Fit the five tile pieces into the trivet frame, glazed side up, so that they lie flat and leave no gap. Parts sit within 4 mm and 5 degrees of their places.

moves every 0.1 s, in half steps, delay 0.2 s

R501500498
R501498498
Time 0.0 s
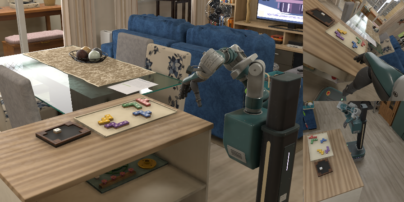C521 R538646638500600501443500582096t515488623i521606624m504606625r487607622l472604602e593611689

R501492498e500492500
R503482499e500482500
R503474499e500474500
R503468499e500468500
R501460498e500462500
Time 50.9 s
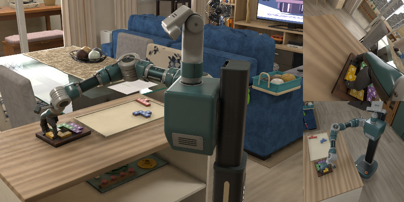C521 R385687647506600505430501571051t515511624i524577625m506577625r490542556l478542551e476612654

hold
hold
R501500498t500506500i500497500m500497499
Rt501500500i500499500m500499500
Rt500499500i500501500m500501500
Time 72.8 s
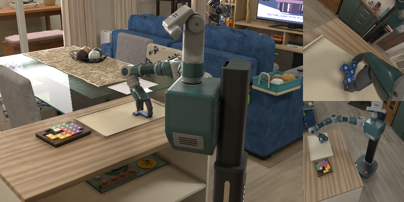C521 R489689714501600500559499419080t515501625i524596626m506596625r490540565l478539559e534622686

R502494496r500500497l501500498
R502490496l501500498
R501480498t500511501r500500497l500500498
R501468498r500500497l500500498
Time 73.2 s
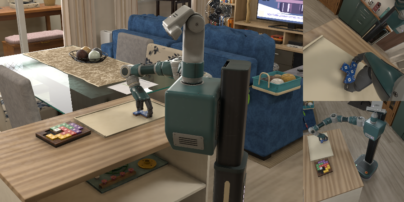C521 R489688713501600500559499419079t515502624i524596626m506595625r490540561l479539556e534622686

R502470496
R502482496r500501497l500501498
R502494496
hold
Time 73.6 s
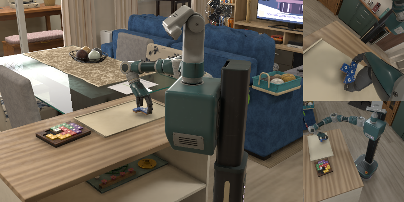C521 R489683714501600500559500419079t515501625i524595626m506595625r491540559l479539553e535621686

Rt500512500r499501499l500501499
R495490493500506500500
R482474486500516500500
R460464477500532500500r500501499l500501499
R437464464500550500500e477492497
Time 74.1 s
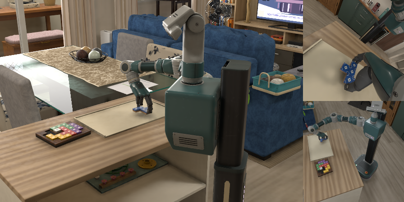C521 R488682713501600500557499418079t515501625i524595626m506595625r490541557l478541552e535620686

R423470457500564500500e476492498
R418476454500568500500
R418480454499568502500
R418484454499568502500
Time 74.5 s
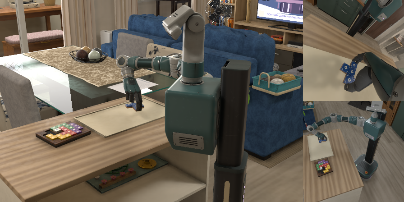C521 R474676706502600500522500402079t515501624i524595626m507595625r490542556l478542551e531619685

R420488455499568502500
R418490454499568502500
R418490454499568502500e506496501
R418492454501568503500e504490502
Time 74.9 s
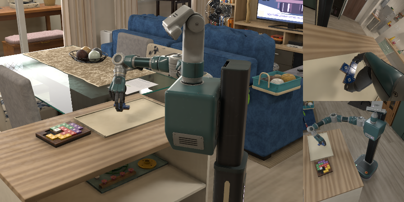C521 R457673697502600499474500404079t515501624i524595626m507595625r490542556l478542551e531620685

R418494454501568503500
R418496454501568503500
R418498454501568503500
R418498454501568503500
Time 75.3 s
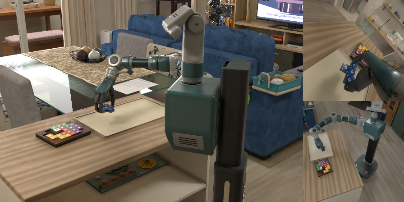C521 R439672688501600499431500427079t515501624i524595626m507595625r490542556l478542551e531618685

R418500454502568501500
R418502454502568501500e451476490
R417502451502568501500
R417504451502568501500
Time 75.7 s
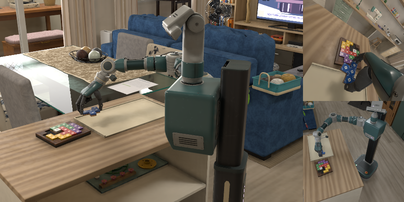C521 R422672679501600499405501469079t515501624i524595626m507595625r490542556l478542551e524615684

R416508453502568501500
R416508453502568501500
R416512453502568501500
R418516454504568502500e390494435
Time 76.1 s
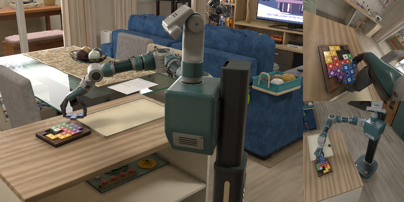C521 R404674669501600499402501518079t515501624i524595626m507595625r490542556l478542551e507610678

R427522459504560500500
R441524466503548499500
R460526477503534499500
R478522486502522501500
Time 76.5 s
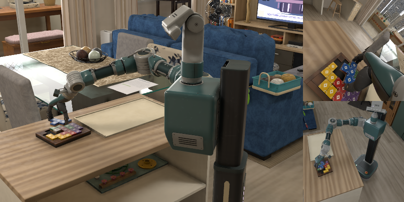C521 R388678661501600500419501559079t515501624i524595626m507595625r490542556l478542551e486610664

R490516493502510501500
R497508496
hold
hold
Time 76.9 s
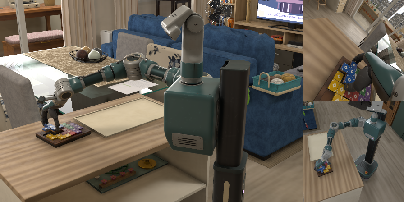C521 R383682658501600500428501570079t515501624i524595626m507595625r490542556l478542551e481613660

hold
R501504498
R501510498500502500500
R503512499
R503508499
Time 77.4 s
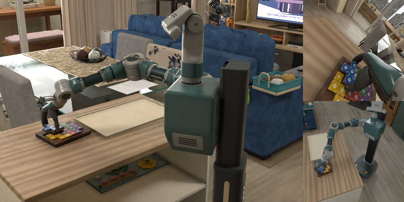C521 R383683659501600500428500569079t515501624i524595626m507595625r490542556l478542551e481614660

R503504499
R501504498
Rt501512501r500501500
hold
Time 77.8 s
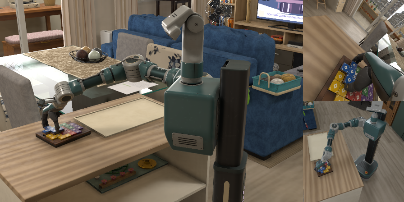C521 R383685659501600500429501570079t515501624i524595626m507595625r490542556l478542551e481615660

hold
hold
R502498496500498500500
R505498496
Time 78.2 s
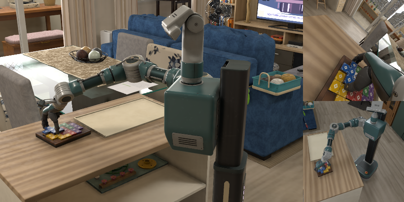C521 R383686659501600500429501570079t516501625i524595626m507595625r490543556l478542551e481615660

hold
hold
hold
Rt500509500i499497500m500495500
